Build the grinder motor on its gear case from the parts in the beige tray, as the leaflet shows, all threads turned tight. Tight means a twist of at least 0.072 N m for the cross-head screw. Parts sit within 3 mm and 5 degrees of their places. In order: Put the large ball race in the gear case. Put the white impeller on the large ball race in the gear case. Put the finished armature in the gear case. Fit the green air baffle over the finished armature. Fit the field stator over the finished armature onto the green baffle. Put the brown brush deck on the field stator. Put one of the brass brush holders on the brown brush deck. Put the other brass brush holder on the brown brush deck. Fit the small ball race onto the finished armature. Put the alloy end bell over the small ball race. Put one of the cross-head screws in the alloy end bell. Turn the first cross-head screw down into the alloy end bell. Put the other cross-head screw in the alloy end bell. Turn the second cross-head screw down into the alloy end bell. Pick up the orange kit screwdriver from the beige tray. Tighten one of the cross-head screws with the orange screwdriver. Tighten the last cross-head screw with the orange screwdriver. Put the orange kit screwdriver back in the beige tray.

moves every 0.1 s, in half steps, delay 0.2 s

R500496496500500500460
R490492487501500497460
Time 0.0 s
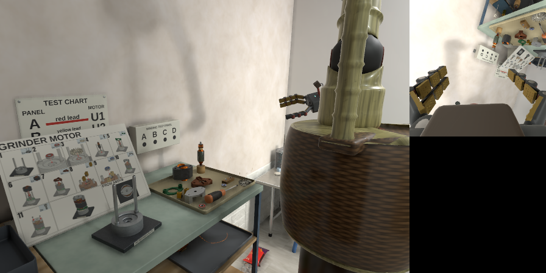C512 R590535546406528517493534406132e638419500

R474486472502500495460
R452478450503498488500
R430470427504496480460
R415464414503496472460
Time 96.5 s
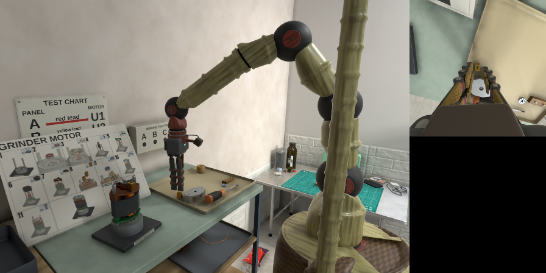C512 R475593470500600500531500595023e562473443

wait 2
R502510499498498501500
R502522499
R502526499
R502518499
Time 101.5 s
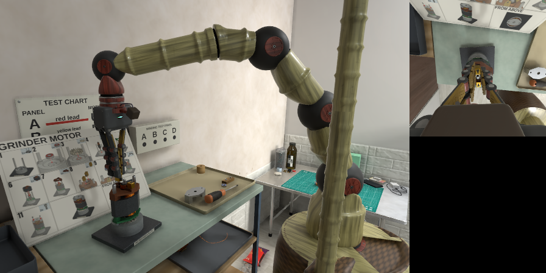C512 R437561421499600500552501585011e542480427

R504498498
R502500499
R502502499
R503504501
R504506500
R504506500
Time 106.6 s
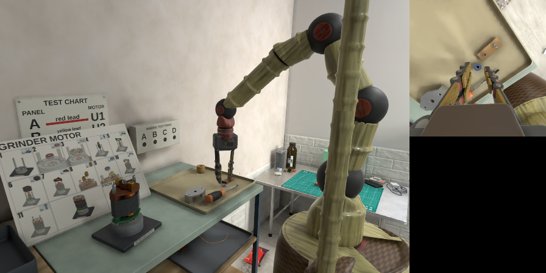C512 R519597495499600499598501518032e587469443

hold
hold
hold
R504508503
R502520504502500499500
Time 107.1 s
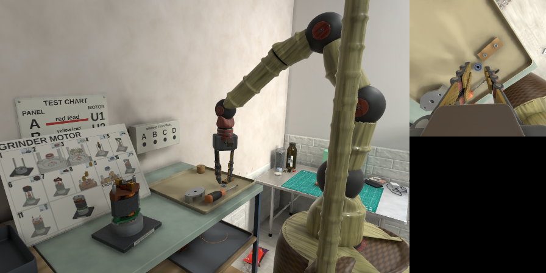C512 R519597495499600499598501518032e586468443

R502524504
R501518502
R503508501
R504502498
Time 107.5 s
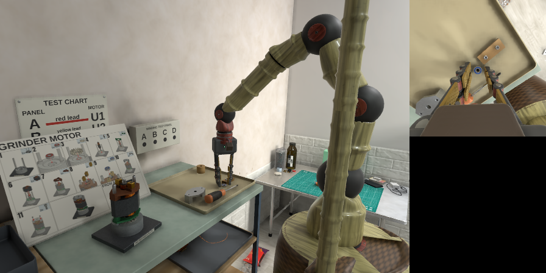C512 R519602496500600500598500518032e584469445

hold
R502496499500500500483
hold
hold
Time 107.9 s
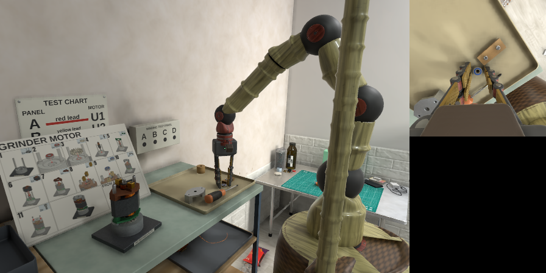C512 R519603496499600500598501518032e583469445

hold
hold
hold
R504494498
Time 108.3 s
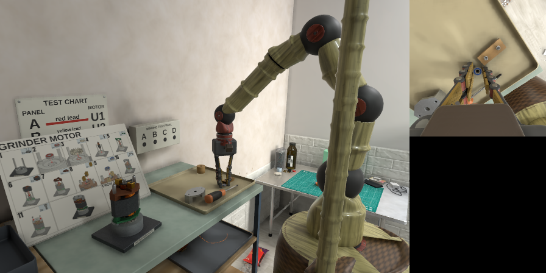C512 R519602496500600500598500518021e583469445

R504480500
R503462501
R503454501
R502458499
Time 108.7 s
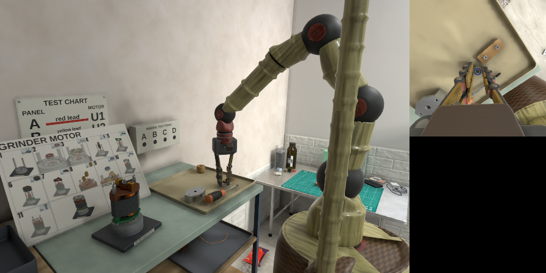C512 R519600496500600500598500518020e584469444

R502476499
hold
R503498501
hold
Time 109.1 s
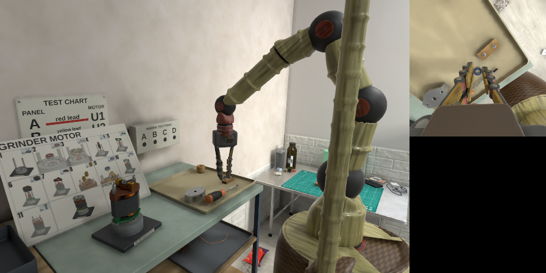C512 R519594496500600500598500518020e587467442

R501494497
R490484487501498502500
R477472473501494502500
R456458454500488500500
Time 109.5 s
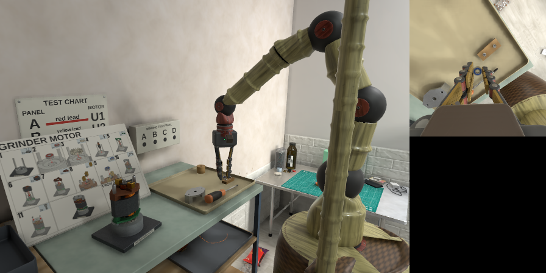C512 R519593495500600500598500518020e587467442

R439450436498484501500
R427450424498480501500
R422452419498476501500
R421456416498472501500
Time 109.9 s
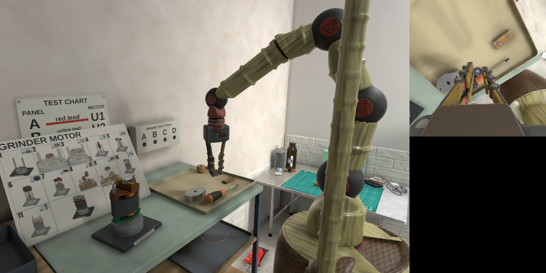C512 R508585485499600501596501527020e588467439

R421458416498470501500
R421458416498468501500
R418458415496468502500
R418458415496468502500
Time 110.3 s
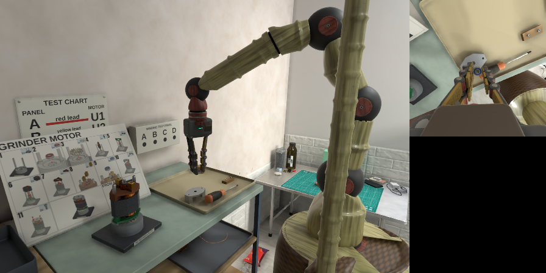C512 R491576467500600501589500545020e583466437

R420458414498468501500
R420458414498468501500
R420458414498468501500
R421458416498470501500
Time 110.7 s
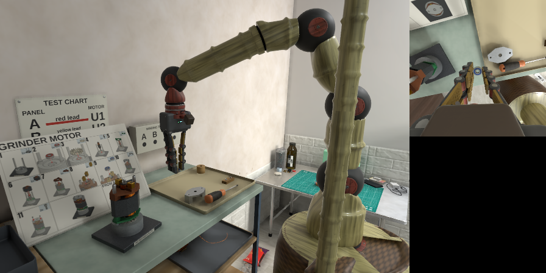C512 R476569452500600501578500562020e574468435

R419458416499472503500
R421458416497476504500
R424460418496478502500
R436474433498482501500
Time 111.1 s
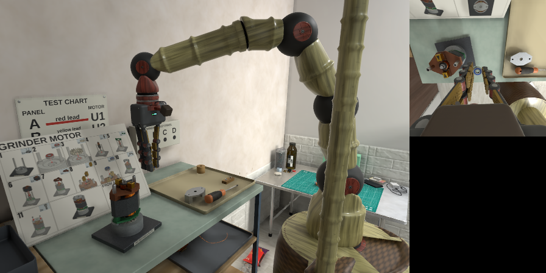C512 R456560432500600501561500579020e561471431

R449490449499488503500
R472512469499494503500
R490522487
R501518497
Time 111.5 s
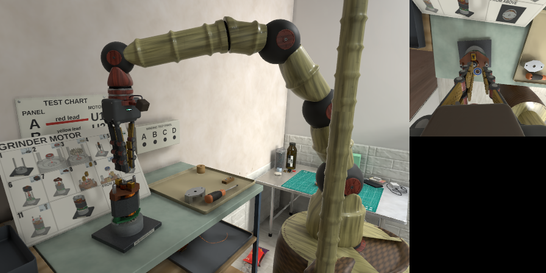C512 R443556419499600500552500586020e549476427

hold
R502498499
R502498499
hold
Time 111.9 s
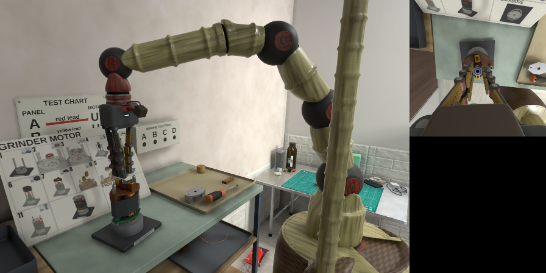C512 R443559418499600499551501586020e547477426

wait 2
R504498500
R503500501
R503502501
R502504499
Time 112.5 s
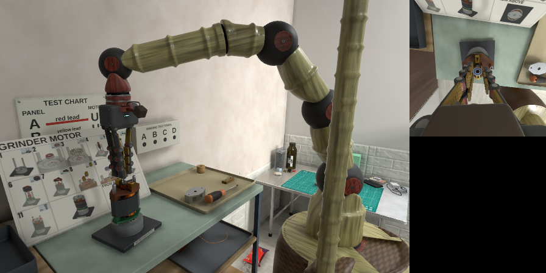C512 R442559418499600499551501586020e547477426

R504506498
R504506498
R504506500
R503508501
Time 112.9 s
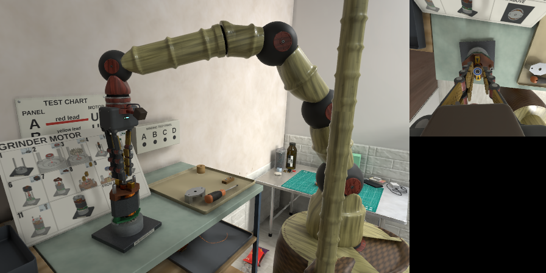C512 R442561418499600500551501586020e547477426

R503508501
R503508501
R504504500
hold
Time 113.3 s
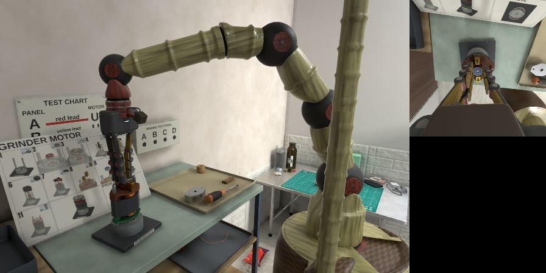C512 R442563418499600500551501586020e546478426

hold
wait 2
R504496500500500500510
hold
hold
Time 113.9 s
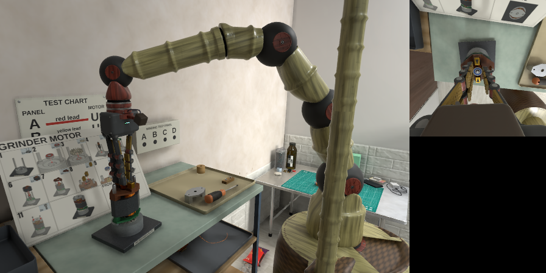C512 R442564418499600500551501586020e546478426

hold
hold
hold
hold
hold
